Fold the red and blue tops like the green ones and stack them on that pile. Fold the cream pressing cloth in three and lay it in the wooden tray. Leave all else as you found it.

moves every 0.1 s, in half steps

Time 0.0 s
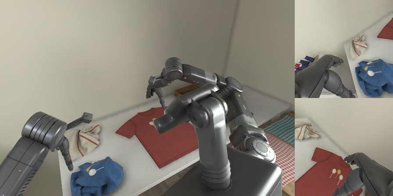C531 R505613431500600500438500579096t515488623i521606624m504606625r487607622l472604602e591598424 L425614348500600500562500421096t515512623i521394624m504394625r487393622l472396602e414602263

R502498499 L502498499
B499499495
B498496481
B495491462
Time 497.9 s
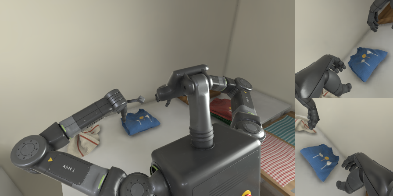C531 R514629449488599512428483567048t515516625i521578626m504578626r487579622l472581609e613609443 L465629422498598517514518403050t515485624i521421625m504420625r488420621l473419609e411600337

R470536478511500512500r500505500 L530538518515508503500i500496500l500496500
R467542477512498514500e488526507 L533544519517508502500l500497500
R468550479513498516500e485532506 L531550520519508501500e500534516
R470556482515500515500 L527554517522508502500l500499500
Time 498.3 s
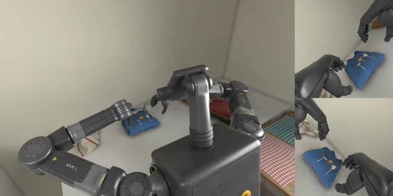C531 R509636446481596518429473565057t515511625i521583625m504583626r487584622l472585609e610614444 L470636426497596527510527404057t515489624i521417625m504417625r488416621l473415609e411605341

R474560487512500514500 L524558514519508501500
R477558492508500511500 L518558513512504501500
R482556496 L514556513507502501500
R485550501 L509552513
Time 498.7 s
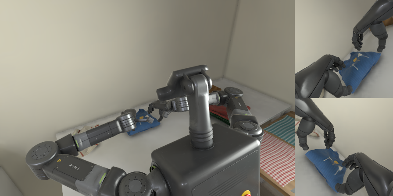C531 R503649445472593525432463563058t515511625i521583625m504583626r487584622l472585609e607623444 L474649430498593537505537407058t515490624i521417625m504417625r488416621l473414609e411614343

R488544504 L504546512e503524510
R490538503 L499540510e504518507
R494530501 L498528505
hold
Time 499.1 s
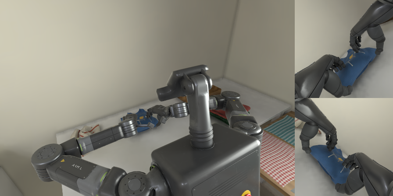C531 R501657445473593525432463563058t515511625i521583625m504583626r487584622l472585609e606628444 L474657432498593538505538408058t515490624i521417625m504417625r488416621l473414609e412619345

hold
hold
hold
R500502500 L500502500
R501506502 L500506500
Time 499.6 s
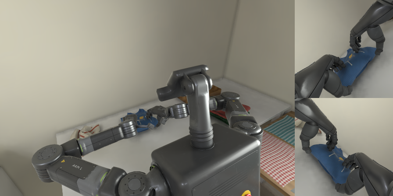C531 R500658446473593525432463563058t515511625i521583625m504583626r487584622l472585609e606628444 L474658432498593538505538408058t515490624i521417625m504417625r488416621l473414609e412619345

R500510500502500499500 L500510500
R500510500 L502512499
R500512500e500502500 L503514501
R500514500e502502499 L501514502
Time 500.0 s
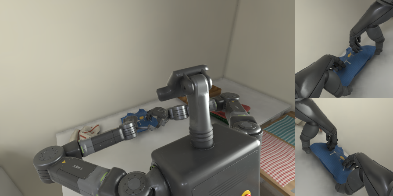C531 R500661446473593526432462563058t515511625i521583625m504583626r487584622l472585609e606629444 L474661432498593538505538408058t515490624i521417625m504417625r488416621l473414609e412621345

R500512500 L500510500
R502508499 L499508498
R501504497
hold
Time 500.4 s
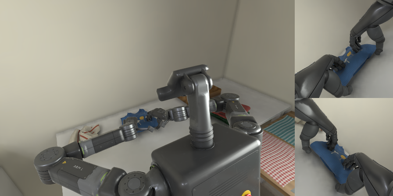C531 R500663446473593526432462563058t515511625i521583625m504583626r487584622l472585609e606630444 L474663433498593538505538408058t515490624i521417625m504417625r488416621l473414609e412622345

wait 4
L502500499
hold
hold
L500500500
hold
hold
hold
R500500500t500504500i500497500m500496500r500497500l500497500 Lt500496500i500504500m500503500r500503500l500503500
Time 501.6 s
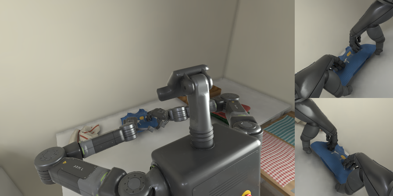C531 R500663446473593526432462563058t515511625i521583625m504583626r487584622l472585609e606630444 L474663433498593538505538408057t515489624i521417625m504417625r488416621l473414609e412622345

R499500503t500506500i500495500m500495500r500495500l500495500 L500500500t500495500i500505500m500505500r500505500l500504500
R499500503m500494500r500495500 L499500503t500495500i500505500m500505500r500505500l500504500
R498500501t500504500i500495500m500494500r500495500l500496500 L499500503t500496500i500505500m500505500r500505500l500504500
R500500500t500504500i500495500m500494500r500495500l500495500 L498500501t500496500i500505500m500505500r500505500l500504500
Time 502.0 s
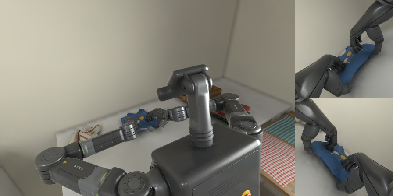C531 R500663447473593526432462563048t515516625i521579625m504578626r487579622l472581609e606630444 L474663433498593538505538408048t515485624i521421625m504421625r488421621l473419609e412622345

R500500500t500504500i500495500m500494500r500495500l500495500 L498500501t500496500i500505500m500505500r500505500l500504500
R499500503t500504500i500495500m500494500r500495500l500495500 L498500501t500496500i500505500m500505500r500505500l500504500
R499500503t500505500i500495500m500494500r500495500l500495500 L498500501t500496500i500505500m500505500r500505500l500504500
R499502503t500505500i500494500m500494500r500495500l500495500 L500500500t500496500i500505500m500505500r500505500l500504500
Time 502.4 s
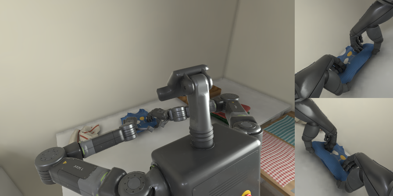C531 R500663447473593526432462563037t515520625i521574626m504570626r487573622l472575609e606631444 L474664434498593538505538408038t515481624i521426625m504427625r488427621l473424609e412623345

Rt500506500i500494500m500494500r500495500l500495500 L498500501t500496500i500505500m500505500r500505500l500504500
R498500501498500501500t500506500i500494500m500494500r500495500l500495500 L498500501t500496500i500506500m500505500r500505500l500505500
R498500501t500506499i500494499m500494499r500495500l500495500 L498500501t500496500i500506500m500505500r500505500l500505500
Rt500506499i500493499m500493499r500495500l500495500 L498502501t500496500i500506500m500505500r500505500l500505500
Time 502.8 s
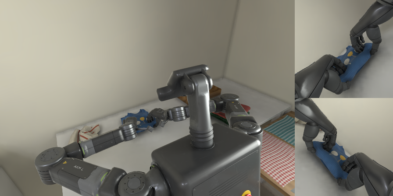C531 R499664448472593525432463563023t515527625i521567626m504563626r488566622l472567609e606631444 L473664434498593538505538408028t515476624i521432626m504434626r488434622l472430609e412623345

R500502500t500506500i500494500m500494500r500495500l501494500 L498502501t500495500i500507500m500505500r500505500l500505500
R499502503m500495500r500495500l501494500 L498502501497502499500t500495500i500507500m500506500r500505500l500505500
Rt499505500i500495500m500494500r500495500l500494500 L498502501t500495500i500508499m500506500r500505500l500506500
R499500503t499507499i500493499m500493499r500495500l500495500 L498502501500500500500t499495500i500509499m500506500r500505500l500506500
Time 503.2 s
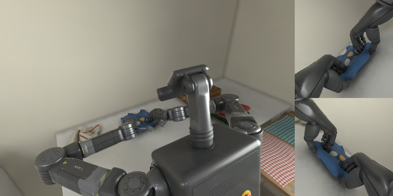C531 R499664448472593525432463563014t516531625i521562626m504557626r487560622l473560609e606631444 L473664435498593537505537407018t516472625i521437627m504439626r488439622l472436609e412623345

Rt499508499i500493499m500493499r500494500l500495500 L498502501t499494500i500509499m500506499r500505500l500506500
R499502503i500493499m500492498r500494500l500494500 L498502501t499493499i500505499m500507499r500506500l500506500
R499502503t499502499i500493499m500494498r500494500l500494500 L496504502t500492499i499503498m500507499r500506500l500506500
Ri499493499m500497498r500494500l500494500 L498504501t499496499m500506499r500506499l500506500
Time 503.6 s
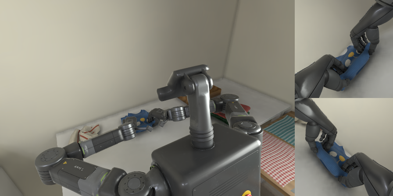C531 R499665449472593525432462563009t516532626i522558626m503554627r487553622l472553610e605631444 L473664435498593538505538408012t516469625i522440626m504444626r488445622l472444610e412623345

Ri499493499r500494499 Lr500507499l501506500
Lt501484495i500511497m500505497r500504499l501503500
Rt501518495i499491497m501494498 Lt502470488i499517494m500508495
Rt503531488i499485493m501490496 Lt504461481i499522491m501511494r500502499
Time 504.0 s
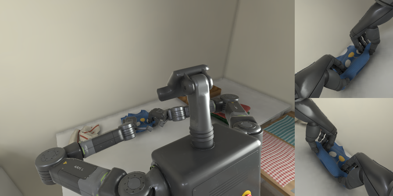C531 R498665449472593525432462563009t516531625i521555627m503553626r487549622l472549609e605631444 L473664436498593538505538408008t516467625i521442626m504446626r487448622l473449610e412623346

Rt504540481i498479490m501488494 Lt504464482
Rm501487493 Lt504466483
R502502499500500500500 Lt503465483r502507497
Rt504538481 Li492518492m499513494
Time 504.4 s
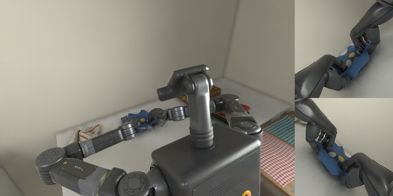C531 R499664449472593525432462563004t516534624i524554626m501553626r487549622l472549609e605631444 L473664436498593538505538408005t518465624i528445625m506445626r487447623l473449610e412623345

Ri495479490 Lt502464482l500501500
Li494520491
Rm504486493 Li501522491
Lr500504498
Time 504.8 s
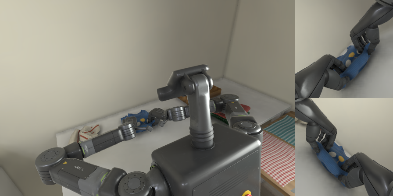C531 R499664449472593525432462563004t517535624i523555626m501553626r487549622l472549609e606631444 L473664436498593538505538408004t518464624i525444626m503446626r488450622l473450610e412623345

hold
R502498499 L501500497t502464482m502512494l500501500
R500492500 L499494498
R500484500 L498484501r501504498
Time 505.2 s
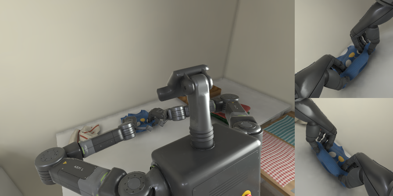C531 R498664449472593525432462563004t517535624i523555626m501553626r487549622l472549609e605631444 L473664436498593538505538407004t518464624i524443626m505446626r488450621l473451610e412623345

R500476500i496478490 L498476501
R500468500 L498470501m500513494
R501464502 L500466500
R501466502t504538481 L498464501498500501500
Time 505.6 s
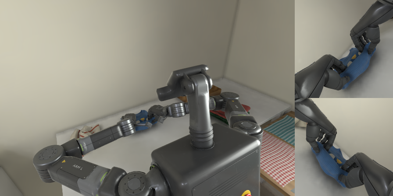C531 R498658449472593525432462563004t516535624i521555626m501552626r487549622l472549609e605629444 L472658436498593537505537407003t518463624i524443626m504446626r488451621l473451610e412620345

R499468503e496476505 L498468501i496522490e500474504
R498472501 L498472501e498476501
R500476500i498477489 L500476500
R500482500 L500482500
